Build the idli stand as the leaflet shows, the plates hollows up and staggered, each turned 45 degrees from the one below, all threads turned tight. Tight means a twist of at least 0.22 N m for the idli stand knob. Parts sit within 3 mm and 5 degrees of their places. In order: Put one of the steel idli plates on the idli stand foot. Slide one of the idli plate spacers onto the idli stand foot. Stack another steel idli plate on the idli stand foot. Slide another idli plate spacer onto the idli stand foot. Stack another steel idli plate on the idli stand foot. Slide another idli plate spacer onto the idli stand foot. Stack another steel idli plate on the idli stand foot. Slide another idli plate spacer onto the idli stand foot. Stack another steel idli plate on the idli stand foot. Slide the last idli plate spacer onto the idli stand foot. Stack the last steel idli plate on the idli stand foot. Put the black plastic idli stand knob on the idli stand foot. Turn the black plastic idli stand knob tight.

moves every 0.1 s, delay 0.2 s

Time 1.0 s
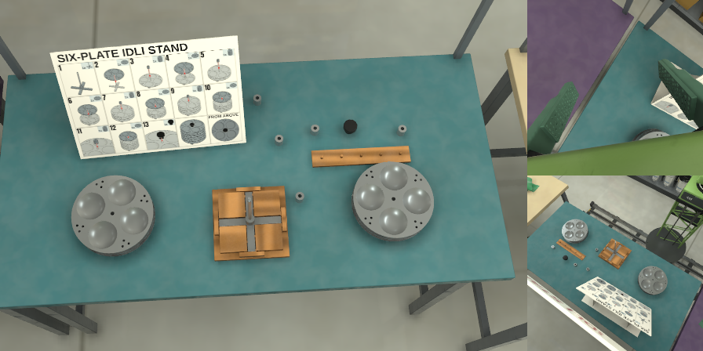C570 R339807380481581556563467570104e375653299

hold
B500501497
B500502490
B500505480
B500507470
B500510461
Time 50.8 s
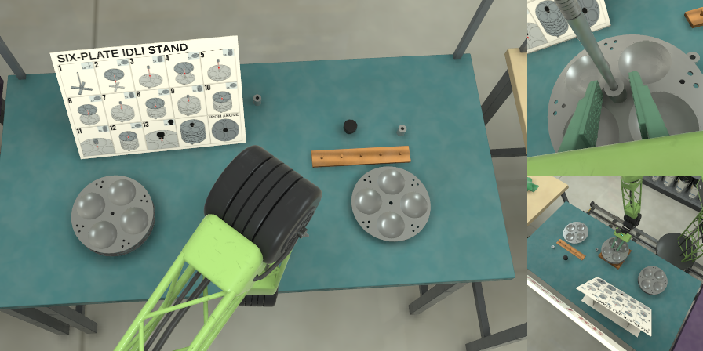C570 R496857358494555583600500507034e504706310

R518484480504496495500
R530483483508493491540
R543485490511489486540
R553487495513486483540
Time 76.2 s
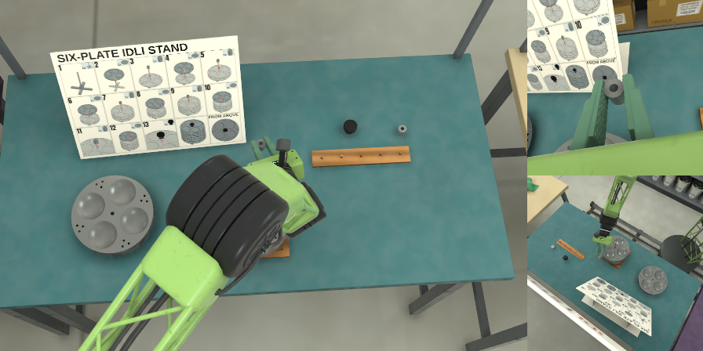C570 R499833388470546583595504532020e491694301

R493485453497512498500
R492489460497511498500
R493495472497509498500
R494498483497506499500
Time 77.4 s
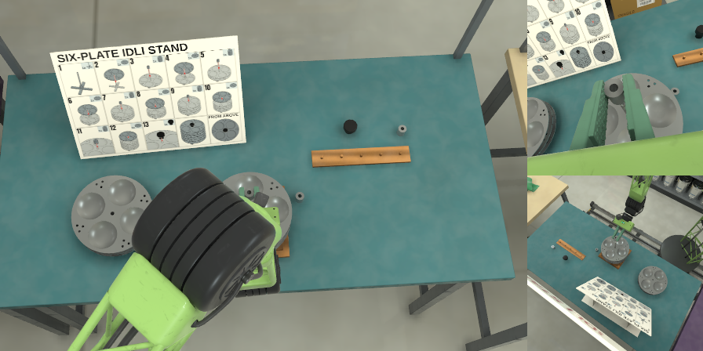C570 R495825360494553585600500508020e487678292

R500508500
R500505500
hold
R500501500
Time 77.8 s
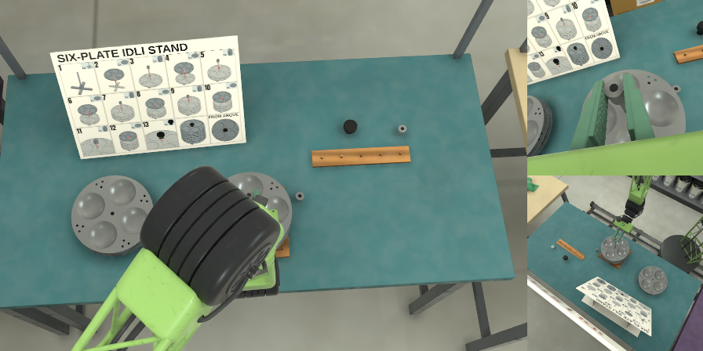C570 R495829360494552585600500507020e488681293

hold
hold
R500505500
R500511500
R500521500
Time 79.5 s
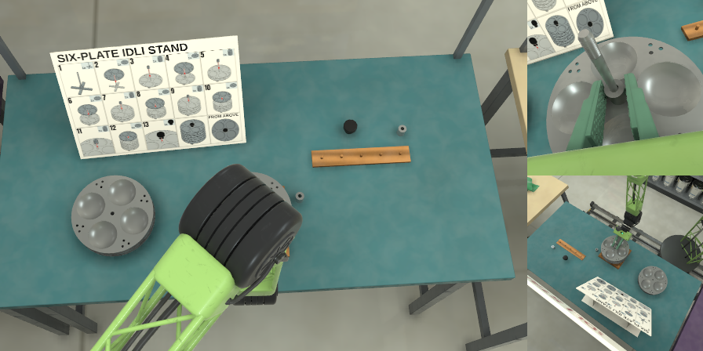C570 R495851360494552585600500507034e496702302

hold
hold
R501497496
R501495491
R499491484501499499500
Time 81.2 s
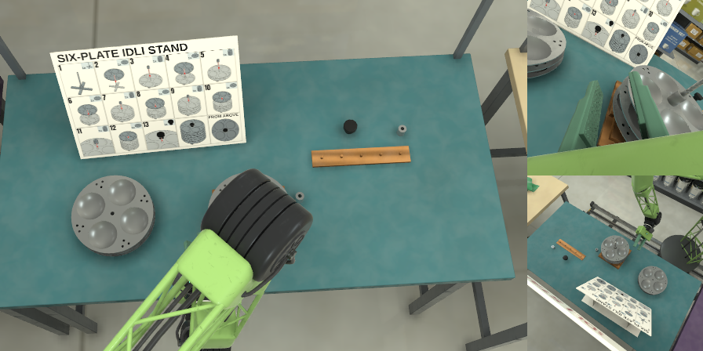C570 R461846338481520596561426528034e501728311

R454505485516484474500
R456505486515484475500
R460505487514486478500
R469504489511489483500
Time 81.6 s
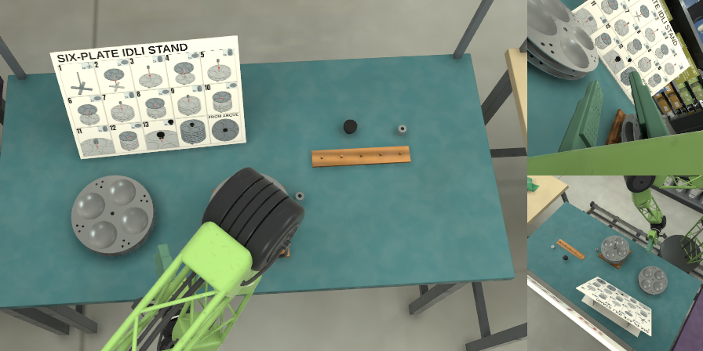C570 R441848332465509593522404518034e498743318

R479503493507492489500
R489502496503495494500
R496502499501498498500
hold
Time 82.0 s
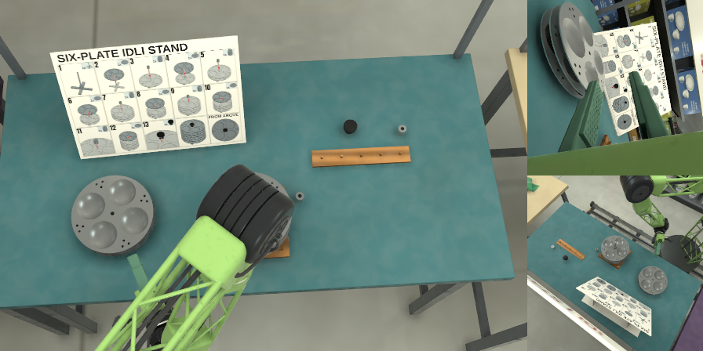C570 R429849327454505589498400505034e496748321

hold
R499506502
R497513505500501500500
R495523509
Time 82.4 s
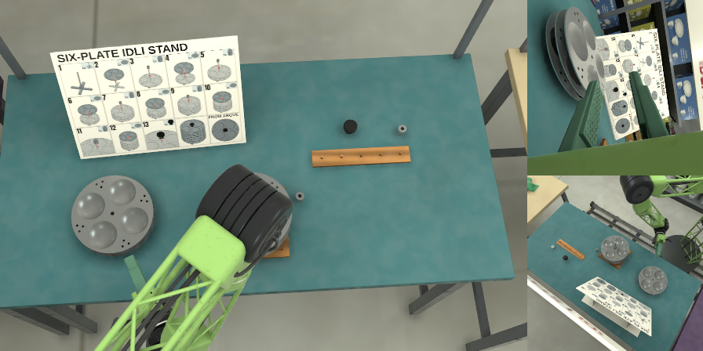C570 R429850328453505588497400505034e495750321

R493528511500501500500
R492523513
R492514515500501500500
R492507516
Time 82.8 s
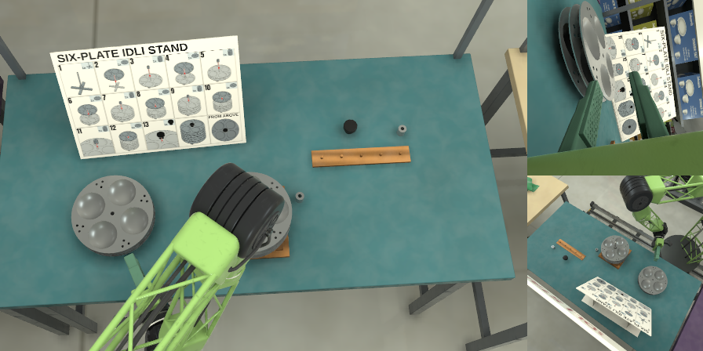C570 R427860332454505589498400505034e489760327

R491502517
R491500518
R492500516
R494500512
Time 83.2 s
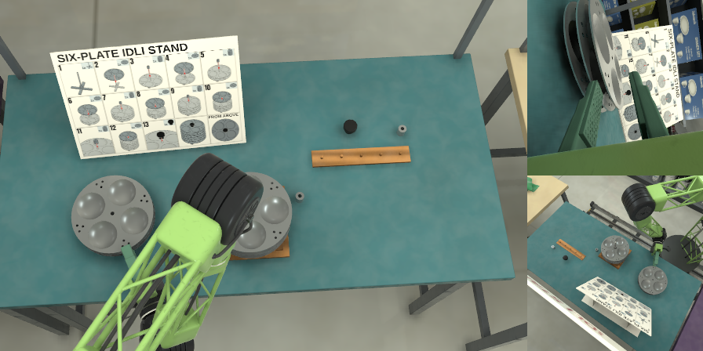C570 R423862339454505589498400504034e480759333

R496500508500501500492
R498500506499501499500
R498501504499500499480
R498502503
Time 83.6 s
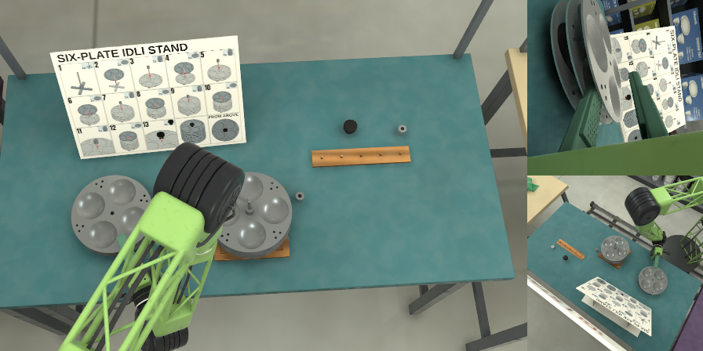C570 R420863344455505589498400505026e475757336

R499504503499500500500
R499503502
hold
R500500500
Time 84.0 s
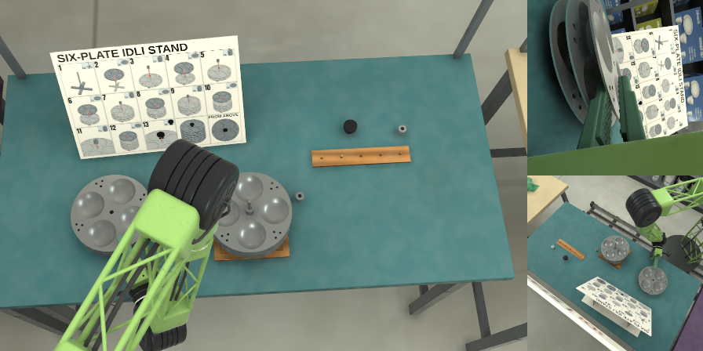C570 R420864345455507589497400506011e473757337

R500500500500500500489
hold
R500500500
hold
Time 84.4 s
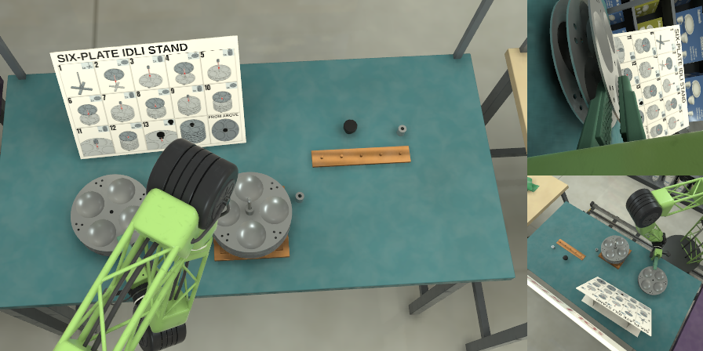C570 R420864345455507589497400506004e473757337

hold
hold
hold
hold
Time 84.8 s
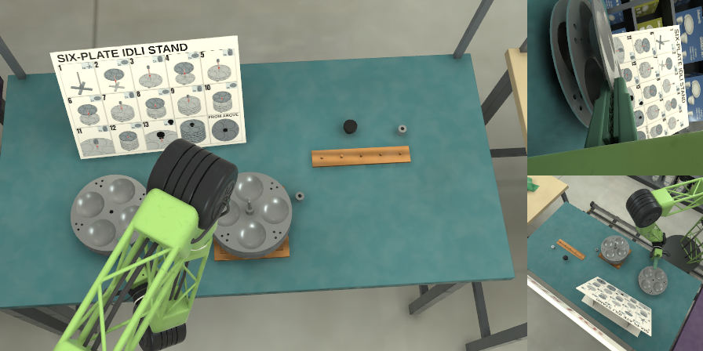C570 R420864345455507589497400506002e473757337

R500496500
R501490500501500500500
R503481500503500501500
R506474500504501502500
R513466502504502502500
R522461503504503502500
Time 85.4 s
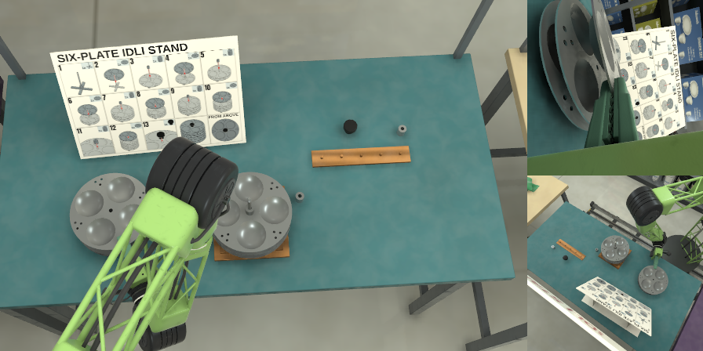C570 R421858345455505589498400504002e474751335

R532458504503504501500
R540459505501506500500
R545461504501507500500
R549465503501507501500
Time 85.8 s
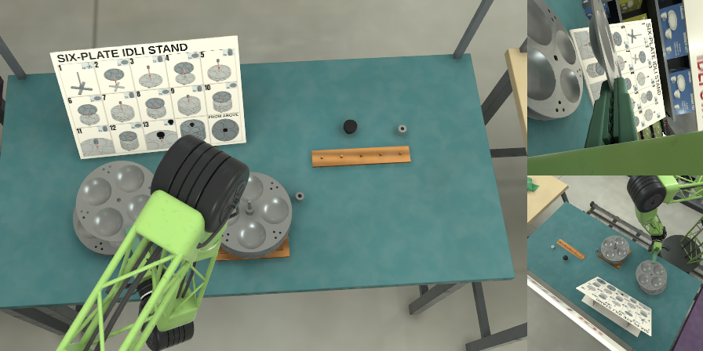C570 R432841347460501592499400500002e482732326

R553470502501508501500
R554473500501508500500
R556477497500508500500
R558481495500509500500
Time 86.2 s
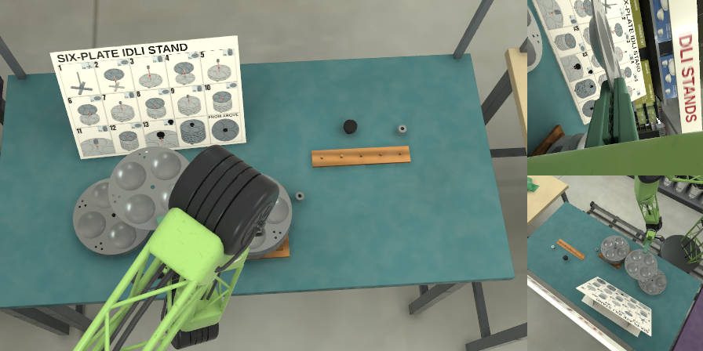C570 R453827348470500596500400500002e493714311

R559488492501509500500
R557494491501509500500
R553501490500509500500
R544505489500508500500
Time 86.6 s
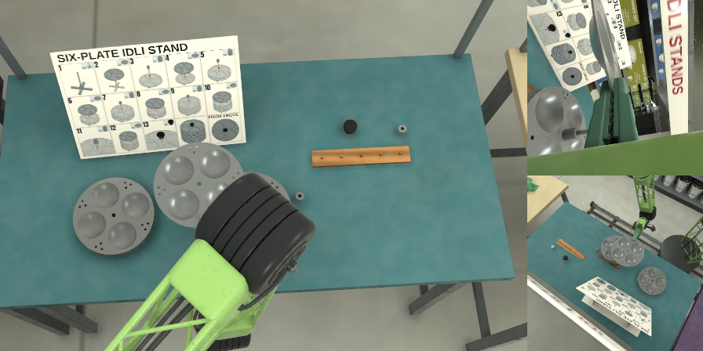C570 R478820345482500598500400500002e505706296

R531506492501505500500
R520505495501503500500
R509503498
R503501499500501500500
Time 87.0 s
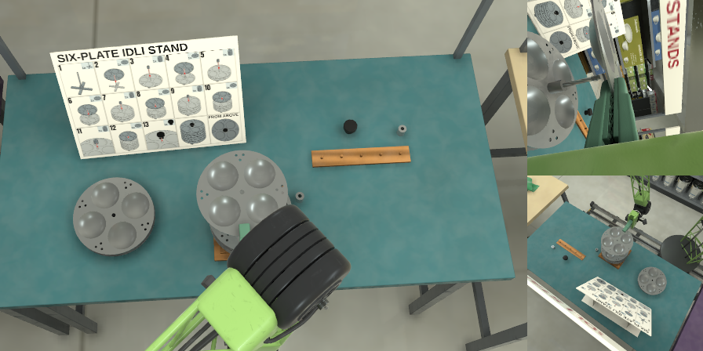C570 R495822342492500600500400500002e513708289

hold
R499499500
hold
R500503500
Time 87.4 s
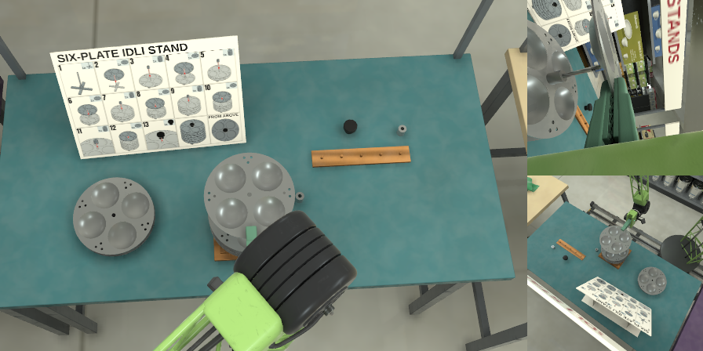C570 R497823341493500600500400500002e513708289

R500507500
R500511500
R499513500
R500512499
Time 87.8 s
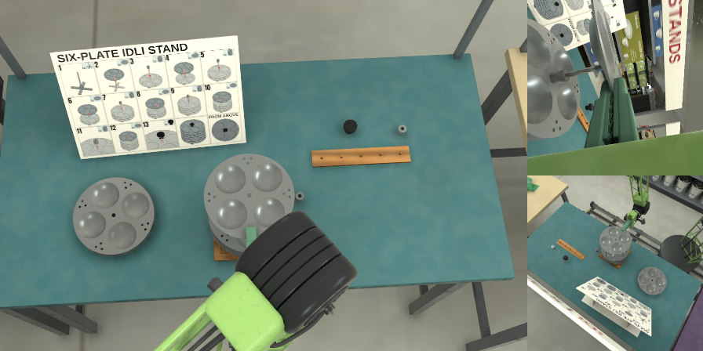C570 R497826341493500600500400500002e514711290

R500509500
R500506500
R500505500
hold
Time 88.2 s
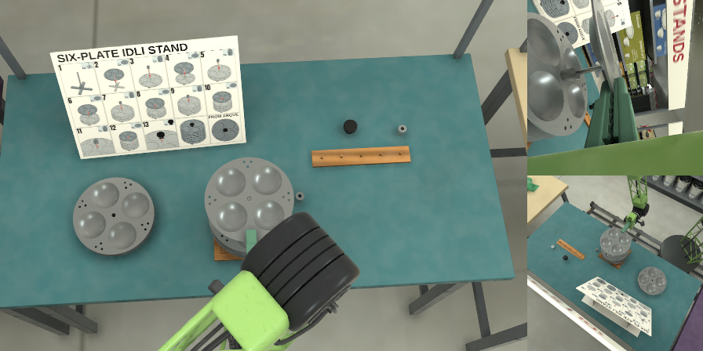C570 R497830341493500600500400500002e516716291

hold
hold
R499506500
R500513500
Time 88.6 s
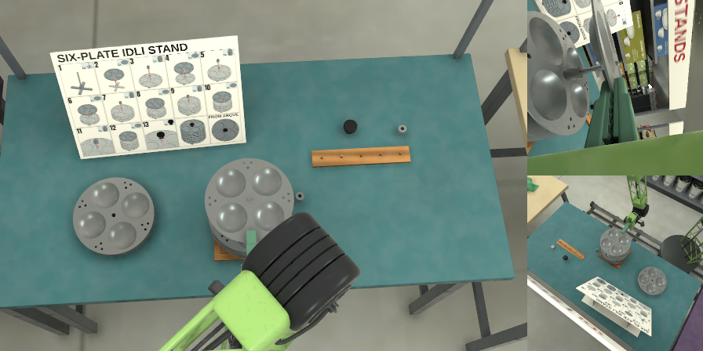C570 R497831341493500600500400500002e516717291

R500521500
R500527500
R500527500
R500521500
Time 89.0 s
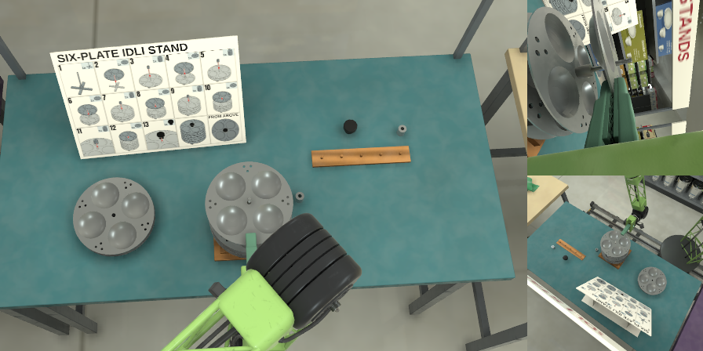C570 R497839341493500600500400500002e518726293

R500511499
R500506500
hold
R500500500500500500510
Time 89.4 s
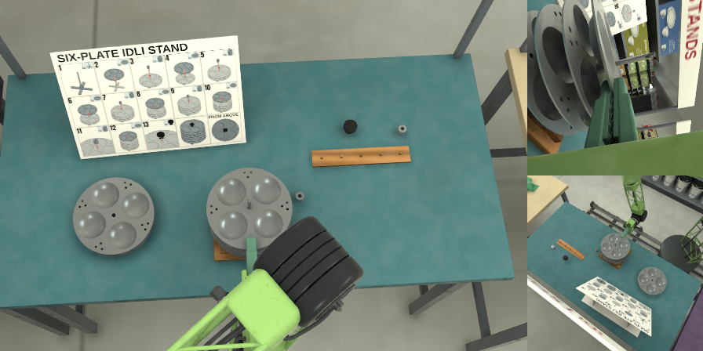C570 R497845341493500600500400500002e520733294

R500498499
R500498498
R500498498
hold
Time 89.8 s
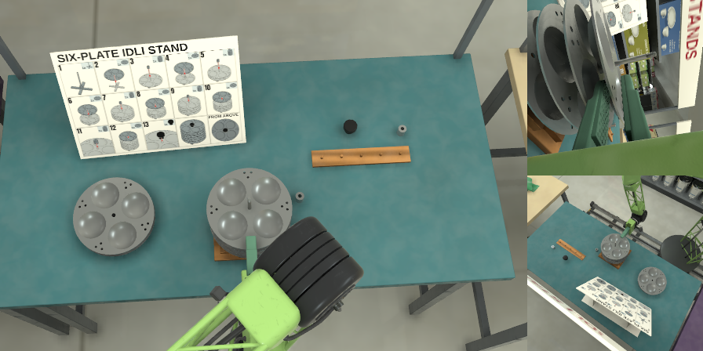C570 R497845341493500600500400500016e520732294

R500500500
hold
hold
hold
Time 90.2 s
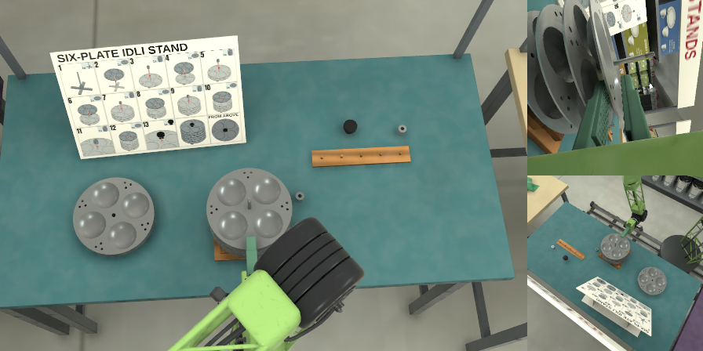C570 R497845341493500600500400500016e520732294

R500500496
R501500491
R502500484
R503500479500500501500
R511501479500502505500
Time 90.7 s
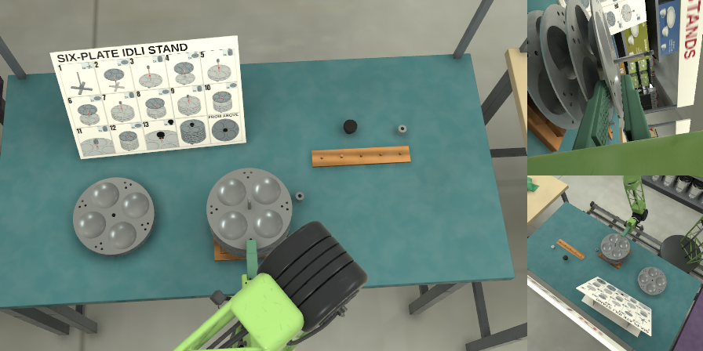C570 R497845337493500600500400500016e522733291

R521503484499505509518
R534505498498508514500
R545506511498510520500
R551507523498512523500
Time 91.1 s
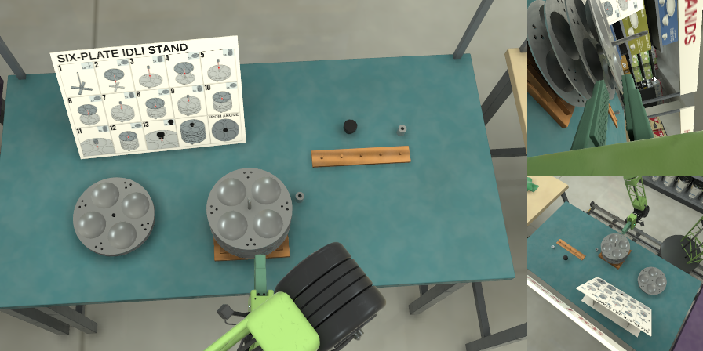C570 R506846331500501600513401501029e528733284

R554508530498514525500
R553509536497514525500
R551509539497513524500
R550508540497513523500
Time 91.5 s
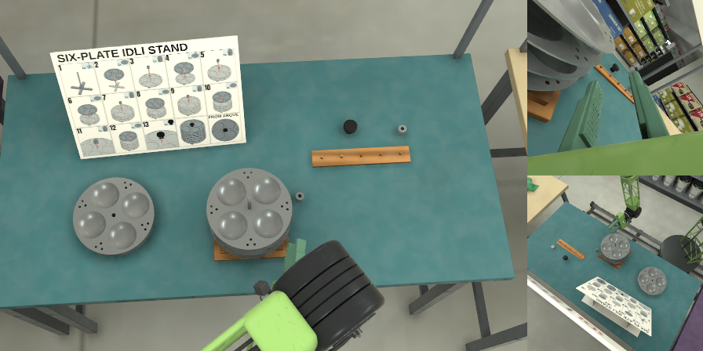C570 R529850343516507598547412499034e525730286

R548509542497513523500
R546509544497513522500
R545509544497513521500
R543508545497513521500
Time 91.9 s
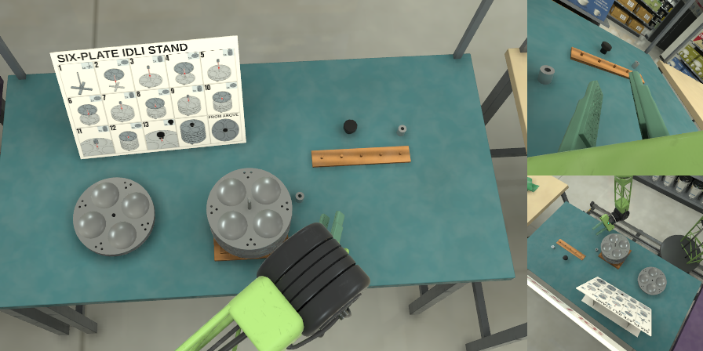C570 R549854361529519594573433491034e520727292

R542508546497512521500
R540508547497512520500
R539508548497511520500
R537508549498511519500
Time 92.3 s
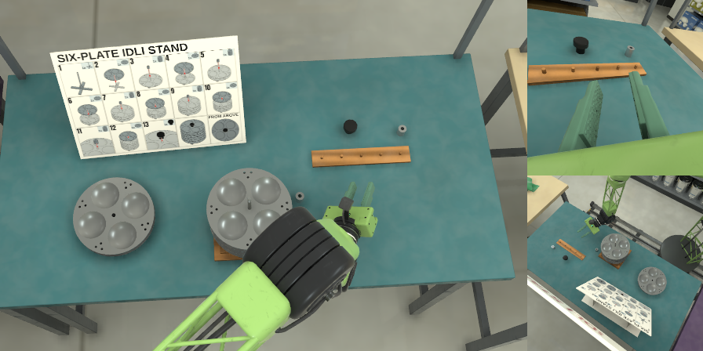C570 R568857381536532587588457479034e515729298

R535508550498511518500
R532508551497510518500
R531506550498509517500
R525505543498508513500
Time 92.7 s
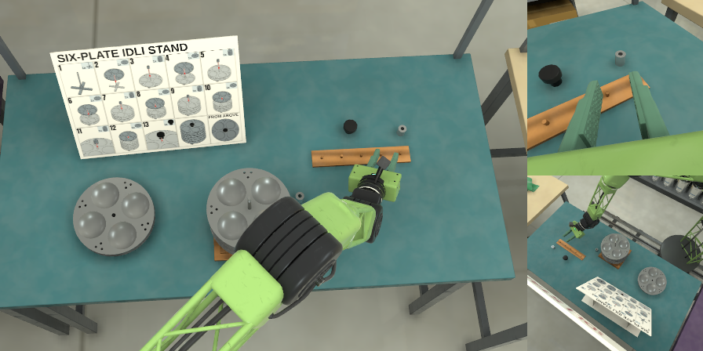C570 R583861403538546581593482467034e512738304

R519505536498506510500
R514503528499505508500
R512502520500504506500
R507501514500502504500
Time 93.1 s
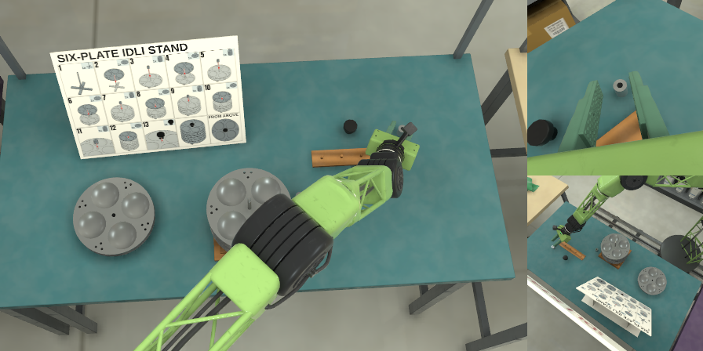C570 R592863419537554576591497458034e511750309

R503500506500501501500
hold
hold
hold
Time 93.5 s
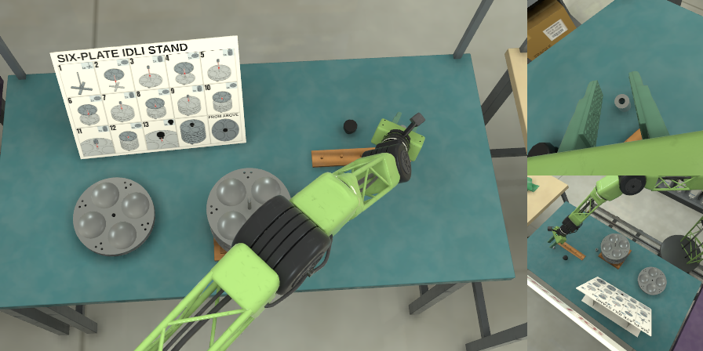C570 R594863422537555575590500456034e511754310

R500504501
R500509501
R500516501
R500520500
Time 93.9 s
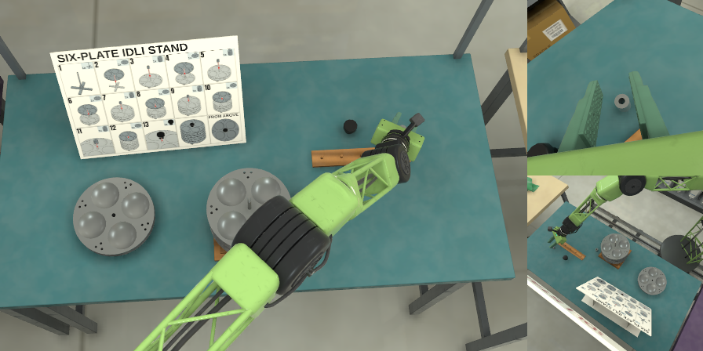C570 R594865422537555575590500456034e511756310

R500523500
R500520500
R500512500
R500507500
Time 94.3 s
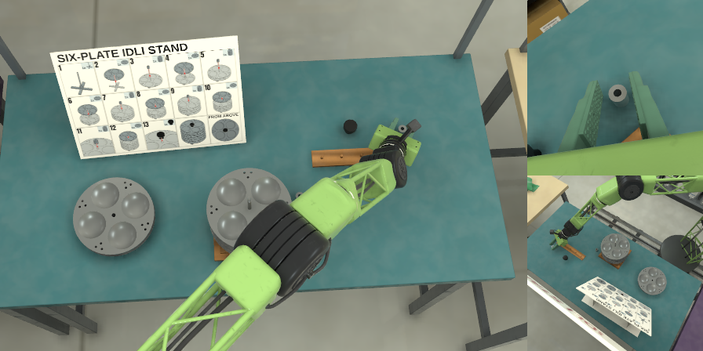C570 R594874422537555575590500456034e511764310

R500504500
hold
hold
R500500500500500501476
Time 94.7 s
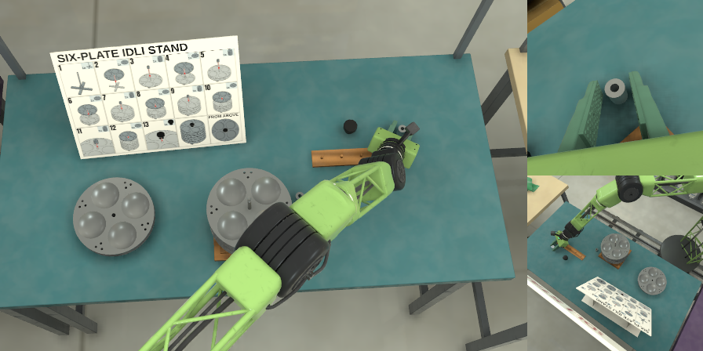C570 R594876422537555575590500456034e511766311

hold
hold
hold
hold
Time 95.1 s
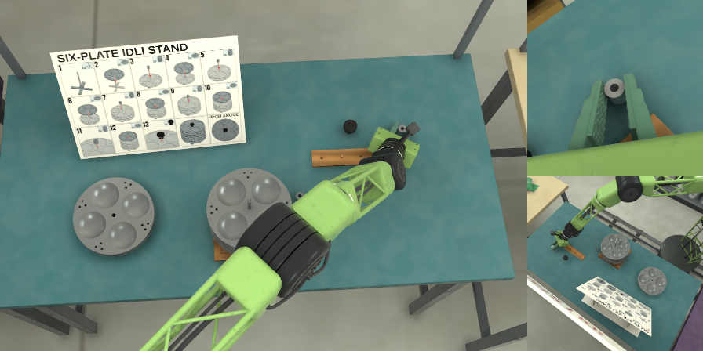C570 R594876422536555575590501456020e511766310

hold
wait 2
R500496500
R500491500
R499484499
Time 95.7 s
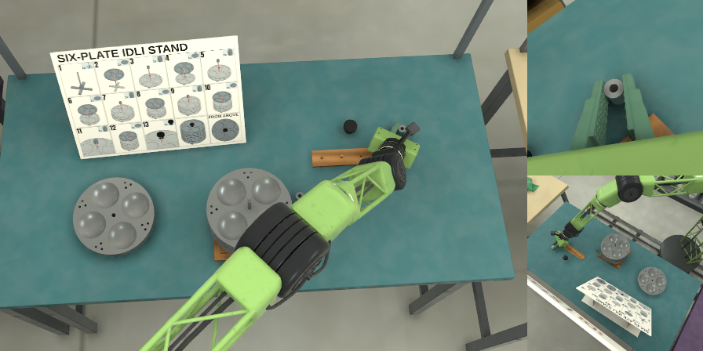C570 R594876422536555575590501456019e511765310

R497479498
R490474494500498500500
R481472489500497500500
R470474482500495500500
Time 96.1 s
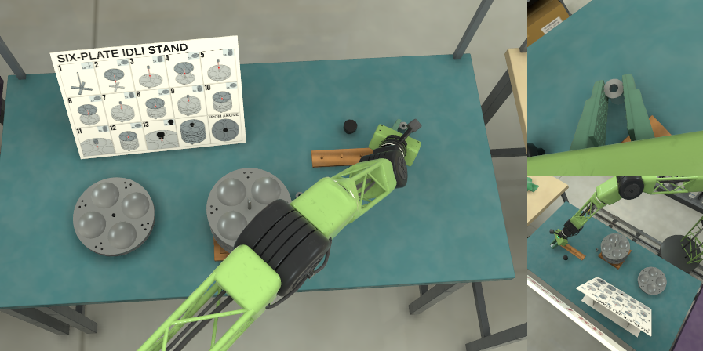C570 R593868422536555575590501457019e511755310

R461477477499494500500
R455479472499493500500
R451480470499492501500
R450481470500492501500
